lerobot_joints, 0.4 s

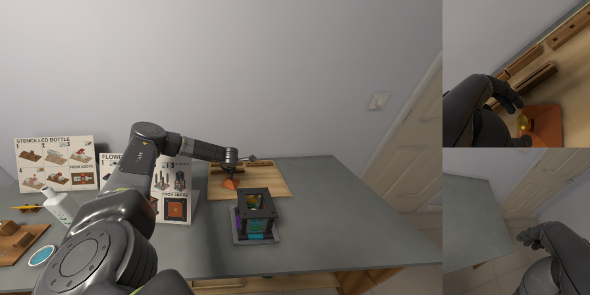R joints 118 32 -60 100 83 -115 64, 418 -127 521, 0 0 -100, 100 0 0, 96, tips 15 -12 123, 21 106 124, 4 106 125, -13 107 122, -28 104 102. L joints 98 61 -122 94 49 -62 97, 519 444 77, 0 0 -100, -69 -72 0, 38, tips 15 -20 124, 24 -73 126, 6 -73 125, -10 -40 67, -22 -39 59. Torso joints 299. Base. Head 44 31. Camera 75 64 630, 59 59 -54, 70 -72 -2
{"right_j1.pos": 117.6, "right_j2.pos": 31.9, "right_j3.pos": -59.8, "right_j4.pos": 99.5, "right_j5.pos": 83.4, "right_j6.pos": -114.9, "right_j7.pos": 63.6, "right_grip.pos": 100, "right_thumb_x.pos": 15.0, "right_thumb_y.pos": -12.0, "right_thumb_z.pos": 123.1, "right_index_x.pos": 21.1, "right_index_y.pos": 105.6, "right_index_z.pos": 124.2, "right_middle_x.pos": 4.0, "right_middle_y.pos": 106.3, "right_middle_z.pos": 125.3, "right_ring_x.pos": -12.5, "right_ring_y.pos": 106.7, "right_ring_z.pos": 121.6, "right_little_x.pos": -28.1, "right_little_y.pos": 104.4, "right_little_z.pos": 102.2, "left_j1.pos": 98.4, "left_j2.pos": 61.5, "left_j3.pos": -121.8, "left_j4.pos": 94.0, "left_j5.pos": 49.5, "left_j6.pos": -61.7, "left_j7.pos": 97.4, "left_grip.pos": 40, "left_thumb_x.pos": 14.8, "left_thumb_y.pos": -20.3, "left_thumb_z.pos": 124.2, "left_index_x.pos": 23.9, "left_index_y.pos": -73.3, "left_index_z.pos": 125.5, "left_middle_x.pos": 6.3, "left_middle_y.pos": -73.4, "left_middle_z.pos": 125.3, "left_ring_x.pos": -10.0, "left_ring_y.pos": -40.2, "left_ring_z.pos": 66.5, "left_little_x.pos": -21.7, "left_little_y.pos": -38.6, "left_little_z.pos": 59.3, "t1.pos": 298.9, "forward.pos": 0.0, "left.pos": 0.0, "turn_left.pos": 0.0, "pan.pos": 44.1, "tilt.pos": 31.4}

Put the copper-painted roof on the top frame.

{"right_j1.pos": 117.6, "right_j2.pos": 31.9, "right_j3.pos": -59.8, "right_j4.pos": 99.5, "right_j5.pos": 83.4, "right_j6.pos": -114.9, "right_j7.pos": 63.6, "right_grip.pos": 100, "right_thumb_x.pos": 14.9, "right_thumb_y.pos": -12.0, "right_thumb_z.pos": 123.1, "right_index_x.pos": 21.1, "right_index_y.pos": 105.6, "right_index_z.pos": 124.3, "right_middle_x.pos": 3.9, "right_middle_y.pos": 106.3, "right_middle_z.pos": 125.3, "right_ring_x.pos": -12.6, "right_ring_y.pos": 106.7, "right_ring_z.pos": 121.6, "right_little_x.pos": -28.2, "right_little_y.pos": 104.3, "right_little_z.pos": 102.2, "left_j1.pos": 97.8, "left_j2.pos": 61.2, "left_j3.pos": -121.8, "left_j4.pos": 93.8, "left_j5.pos": 48.9, "left_j6.pos": -61.3, "left_j7.pos": 98.1, "left_grip.pos": 39, "left_thumb_x.pos": 15.0, "left_thumb_y.pos": -20.2, "left_thumb_z.pos": 124.2, "left_index_x.pos": 23.8, "left_index_y.pos": -72.9, "left_index_z.pos": 125.5, "left_middle_x.pos": 6.3, "left_middle_y.pos": -73.4, "left_middle_z.pos": 125.2, "left_ring_x.pos": -10.1, "left_ring_y.pos": -41.0, "left_ring_z.pos": 66.1, "left_little_x.pos": -21.5, "left_little_y.pos": -38.6, "left_little_z.pos": 59.3, "t1.pos": 299.0, "forward.pos": 0.1, "left.pos": 0.1, "turn_left.pos": 0.0, "pan.pos": 44.1, "tilt.pos": 31.4}
